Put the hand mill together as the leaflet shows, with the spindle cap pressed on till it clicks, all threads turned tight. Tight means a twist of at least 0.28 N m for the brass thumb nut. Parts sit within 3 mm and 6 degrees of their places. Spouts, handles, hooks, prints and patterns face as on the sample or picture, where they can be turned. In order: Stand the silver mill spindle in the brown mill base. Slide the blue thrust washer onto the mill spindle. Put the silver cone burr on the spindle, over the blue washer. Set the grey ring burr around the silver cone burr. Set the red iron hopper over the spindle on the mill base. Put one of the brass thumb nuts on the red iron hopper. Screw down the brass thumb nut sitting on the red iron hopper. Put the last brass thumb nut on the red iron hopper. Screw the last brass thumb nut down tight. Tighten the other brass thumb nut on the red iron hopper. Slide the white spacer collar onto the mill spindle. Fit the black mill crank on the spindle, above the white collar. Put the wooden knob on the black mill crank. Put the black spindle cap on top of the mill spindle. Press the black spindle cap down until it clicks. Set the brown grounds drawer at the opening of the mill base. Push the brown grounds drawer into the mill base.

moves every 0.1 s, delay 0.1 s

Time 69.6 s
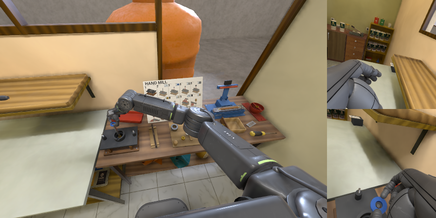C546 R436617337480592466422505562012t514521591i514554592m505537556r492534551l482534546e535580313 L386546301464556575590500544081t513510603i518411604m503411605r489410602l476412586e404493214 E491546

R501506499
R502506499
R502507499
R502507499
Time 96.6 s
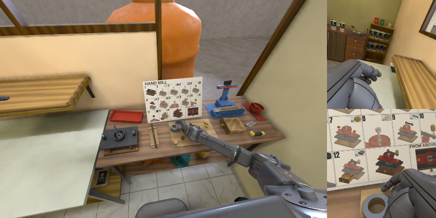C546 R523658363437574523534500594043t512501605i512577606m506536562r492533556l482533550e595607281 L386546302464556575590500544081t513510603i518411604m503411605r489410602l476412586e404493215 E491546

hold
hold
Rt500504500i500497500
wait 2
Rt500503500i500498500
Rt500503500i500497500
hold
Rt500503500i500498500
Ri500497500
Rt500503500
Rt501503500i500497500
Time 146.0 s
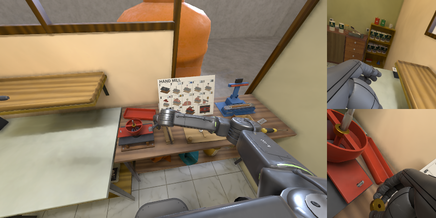C546 R491634347501600500459500591017t513523604i520551605m505554605r492535547l482535543e577589308 L386546301464556574590500544081t513510603i518411604m503411605r489410602l476412586e404493214 E491546

R471490498e473487513
R485494498501500501500
hold
hold
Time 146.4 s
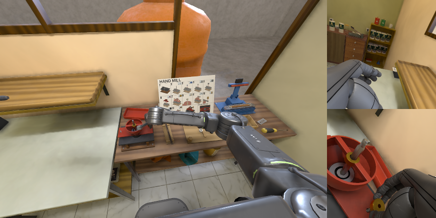C546 R482631347501600500459500591017t513523604i520551605m505554605r492535547l482535543e567586312 L386546301464556575590500544081t513510603i518411604m503411605r489410602l476412586e404493214 E491546

hold
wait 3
R502499499
hold
hold
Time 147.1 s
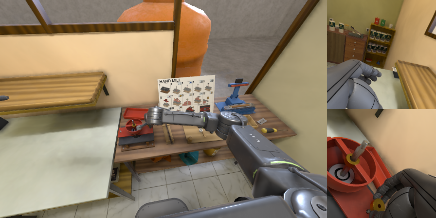C546 R482631347500600501459499591017t513523604i520551605m505554605r492535547l482535543e567586312 L386546301464556575590500544081t513510603i518411604m503411605r489410602l476412586e404493214 E491546

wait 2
R501501499
R501502499499501500500t502512497m500494497r499501500
R501504499
R501504499
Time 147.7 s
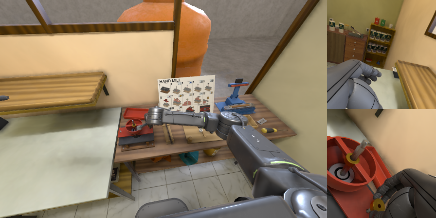C546 R482632347500600501460500591017t513522604i520551605m505554605r492536547l482535543e567586312 L386546301464556575590500544081t513510603i518411604m503411605r489410602l476412586e404493214 E491546

R501505499
R501505499
R501506499
R501505499
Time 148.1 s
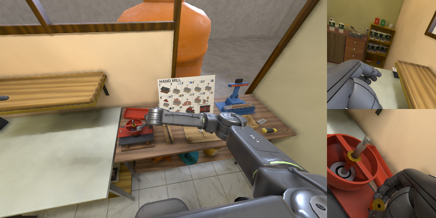C546 R482633347500600500460500592017t514522604i520551605m505553604r491536547l482535543e567587312 L386546301464556575590500544081t513510603i518411604m503411605r489410602l476412586e404493214 E491546

R501506499t500513496m500495498
R501505499
R501505499
hold
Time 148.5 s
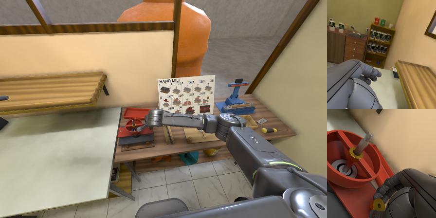C546 R482635347500600500460500592017t513523604i520551605m505554605r491536547l482535543e566588312 L386546301464556575590500544081t513510603i518411604m503411605r489410602l476412586e404493214 E491546

R501501499
hold
R501499499
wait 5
Rt500506499i499497499m500497499
Rt500499500i500499500m500499500
Ri500501500m500501500
R501500499t500499500i500502500m500502500
Rt500498500i500502500m500502500
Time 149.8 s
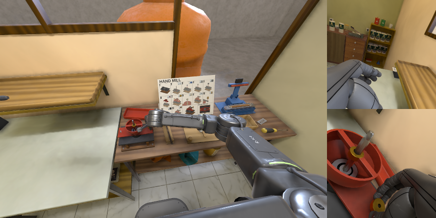C546 R482635347500600500460500592020t513521604i521553606m505555605r491536547l482535543e566588311 L386546301464556575590500544081t513510603i518411604m503411605r489410602l476412586e404493214 E491546

Rt500497500i500503500m500503500
Rt500496500i500504500m500504500
Rt500499500i500506500m500503500r500499502l500500501
Rr500499503l500498504
Rr501497504l500499503
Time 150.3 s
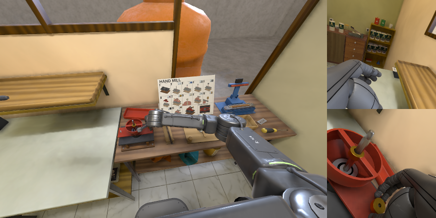C546 R482636347500600500460500592028t513518604i521557606m505559605r491536548l482535543e566588311 L386546301464556575590500544081t513510603i518411604m503411605r489410602l476412586e404493214 E491546

Ri499501500r500499505l501499505
hold
R501499499500502500500r500501503l501499503
R502500499500506500500r500500502
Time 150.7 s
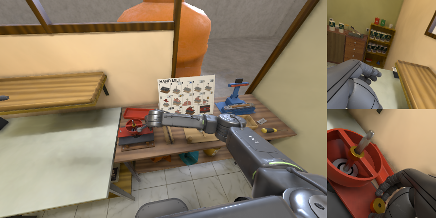C546 R482636347500600500460500592029t513519604i520560606m505560605r491534553l482533548e566588312 L386546301464556575590500544081t513510603i518411604m503411605r489410602l476412586e404493214 E491546

R497500501500507500500l500500501e491494504
R487500504r500500501l500500501
R484499499500503500500e481486509
R491499486e491484509
